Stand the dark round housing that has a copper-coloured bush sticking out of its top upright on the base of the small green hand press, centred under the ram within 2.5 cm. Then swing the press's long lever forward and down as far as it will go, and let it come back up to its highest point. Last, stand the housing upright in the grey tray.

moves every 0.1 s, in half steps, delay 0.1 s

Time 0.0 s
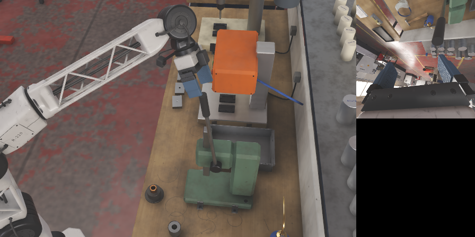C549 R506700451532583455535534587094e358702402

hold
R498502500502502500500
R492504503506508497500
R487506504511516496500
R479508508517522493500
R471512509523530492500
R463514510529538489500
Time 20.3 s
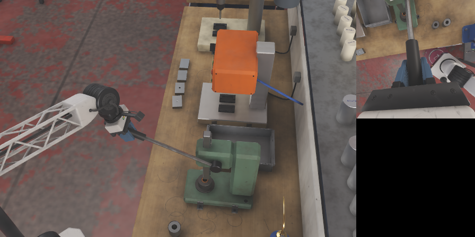C549 R446771470537593494484500401026e318715361

R568404492
R576410491498500498500
R581414490
R587420489499500496500
R591426488
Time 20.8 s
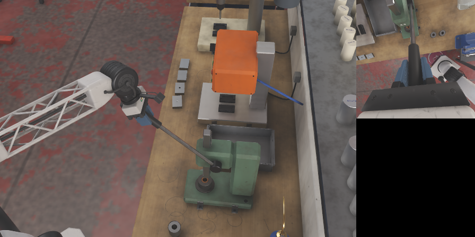C549 R464748467535594494484500401026e322711374

R595432488500502498500
R597438487
R601446485498500498500
R603452484
R595462486500500498500
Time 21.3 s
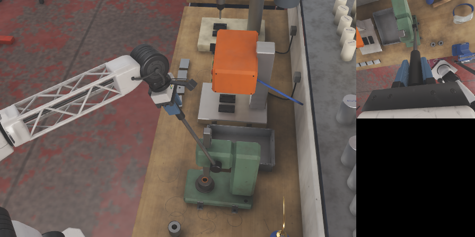C549 R491732463533594495483500401026e338705392

R585470487
R573478489
R559482492
R547488492500500498500
R537490493500500498520
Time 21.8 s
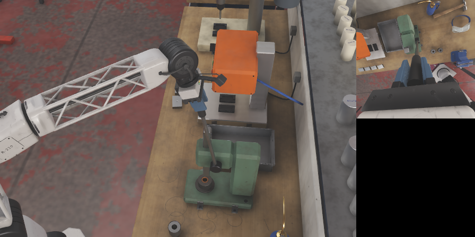C549 R508727460533594494483500401026e350704398

R522494496
hold
R506496499
hold
hold
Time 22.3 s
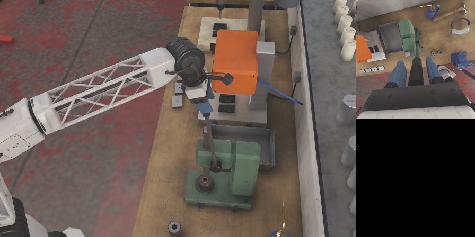C549 R512726459534594494483500401046e353704400

R500500500
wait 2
R482500503500500500540
R461500507500500500540
R433504512500500500540
R416516517500500498540
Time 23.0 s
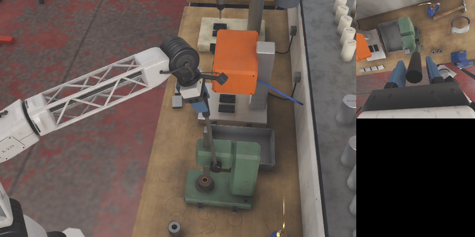C549 R506726460534594494483500401046e350704399

R408536520499500496540
R414560521499500494527
R436582519499500492500
R456598518498500490500
R474608517498500488500
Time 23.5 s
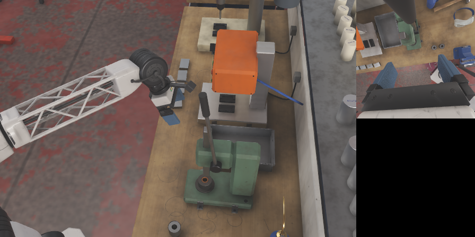C549 R486744466540591493483500401094e333707387

R480608516498500488500
R484610515498500488500
R484612515498500488500
R486610515498500488500
R486612515498500488500
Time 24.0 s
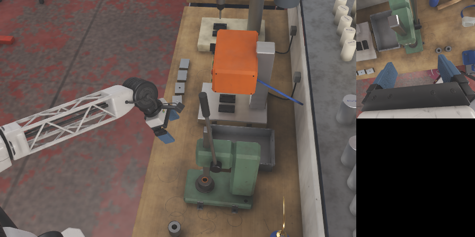C549 R482770469549587491483500401094e331709383

R488610514500500488500
R494612513500498488500
R498612514498498486500
R502612512498500486500
R508612513498500486500
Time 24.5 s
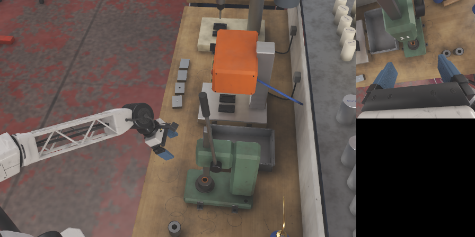C549 R480799473559580490483500401094e334711383

R514612512498500486500
R520610511498500486500e552502542
R524608510498500488500
R530608509498500488500
R538604510498500486500
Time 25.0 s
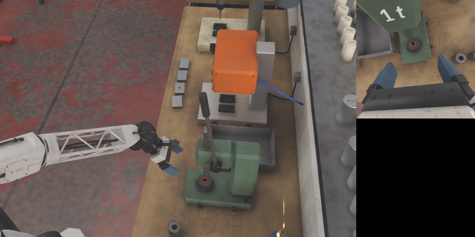C549 R485828476568573488483500401094e347712393

R540598507498500486500
R539590505498498488500
R533566504500498490500
R523544502501500492500
R512520500
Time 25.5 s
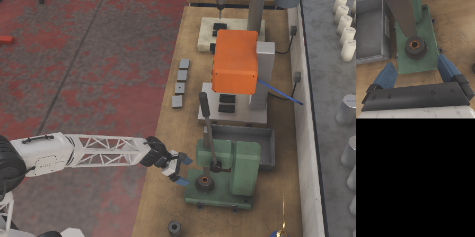C549 R494850478575565488484500401094e362719406

hold
hold
hold
hold
R510506500
R522516498
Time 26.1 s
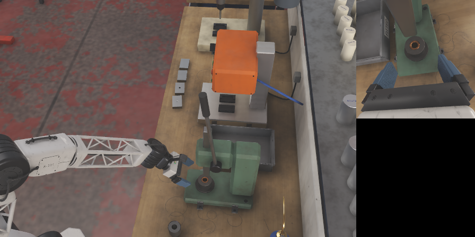C549 R495852478576564487483500401094e364720407

R539528493
R553536489
R559536488
R555526490500500500478
R545518492
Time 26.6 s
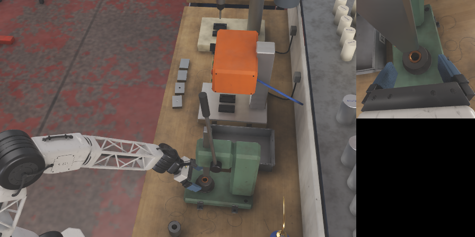C549 R507860476575564487483500401094e373723413

R532510495
R518502497
hold
hold
R498500500500500500460
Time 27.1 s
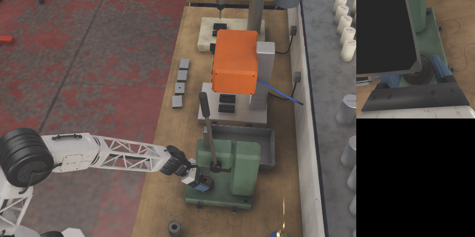C549 R513861475575564487483500401072e378725416

R498500500500500500460
R500500500500500500460
R500500500500500500490
R500500500500500500490
R500500500500500500490
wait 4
R487488504
R471476509
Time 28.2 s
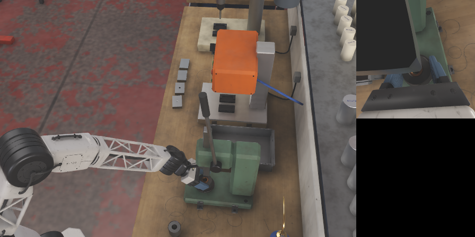C549 R513861475575564487483500401059e378725416

R443468520e460480481
R420466532e452480478
R420468556
R441468579500502498500
R480472597500504500500
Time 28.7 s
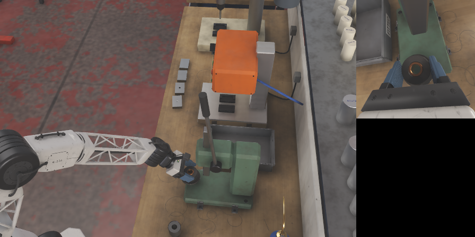C549 R496855484575565487483500401059e369721412

R516474605500506500500
R541476607500506500500
R552480601500504498500
R570480587502506498500
R586482572502506498500
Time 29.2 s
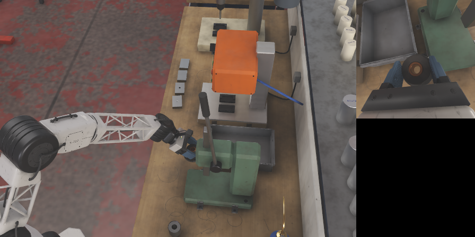C549 R503850510574565483478500402059e380722426

R601484554500506500500
R606488536500506500500
R611490521500506498500
R615492508500506498500
R616494500500506498500
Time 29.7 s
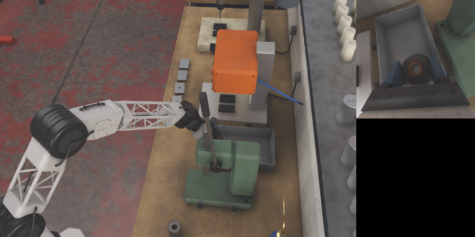C549 R530849520573565478472500404059e398728441

R615492498500506498500e573520532
R609492497500506500500
R599492497
R577492497502504498500
R552492497
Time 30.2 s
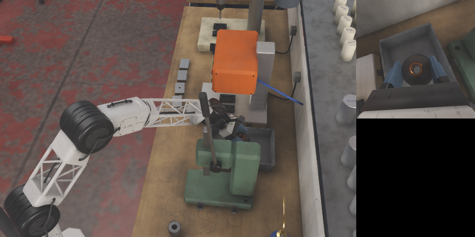C549 R558849520572565475467500405059e416734449

R526492498
hold
hold
hold
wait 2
R498510500
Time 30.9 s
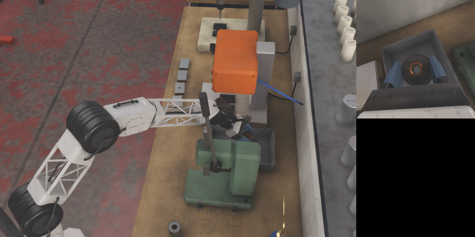C549 R563848520572564475466500406059e421736451

R498528500
R498552500
R500564500
R500566498
R498554498
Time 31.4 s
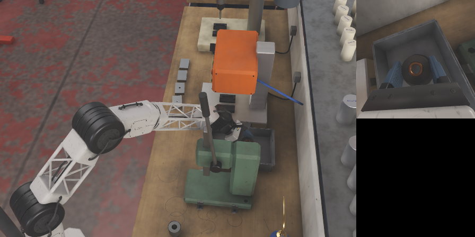C549 R563861520572564475466500406059e424740453

R498536500
R500528500500500500523
R500512500
hold
hold
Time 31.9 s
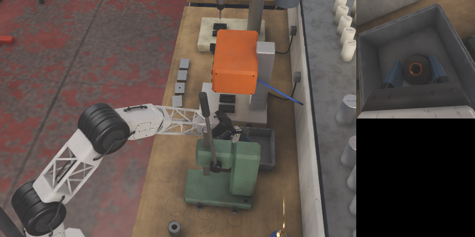C549 R563869520572564475467500406059e427744455

hold
hold
R500502500
hold
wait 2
R500482500
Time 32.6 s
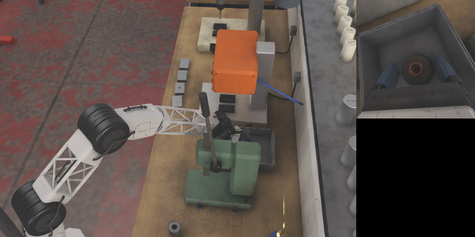C549 R563869520572564475467501406082e427744455

R500460500
R496430503500500502500
R490412504501500508512
R479398508505500515500
R468398512508500525500
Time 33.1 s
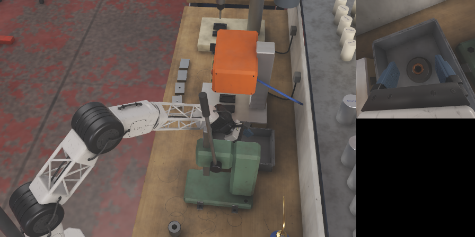C549 R562856520571566475467500406082e422739452

R458410515511500531500
R456426516512500532500
R466448512509500527500
R477466508505500517500
R489486504504500510500
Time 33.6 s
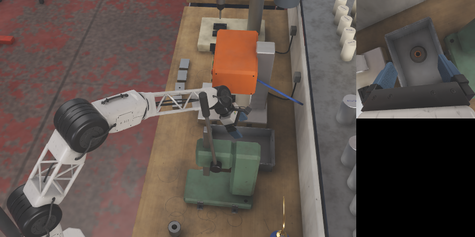C549 R553834523553582481467500406094e414727446

hold
hold
hold
hold
hold
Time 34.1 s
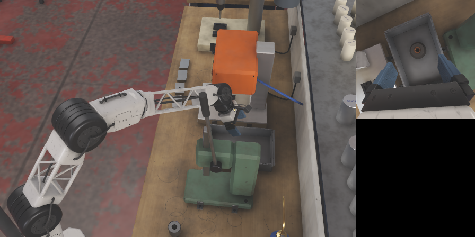C549 R551832524550585483467500406094e413727445

hold
hold
hold
hold
hold
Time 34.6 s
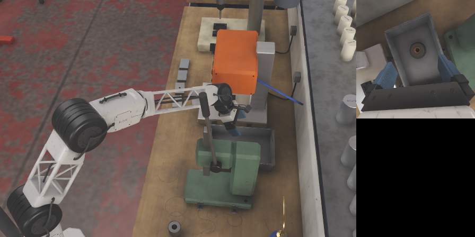C549 R551832524550585483467500406094e413727445

done
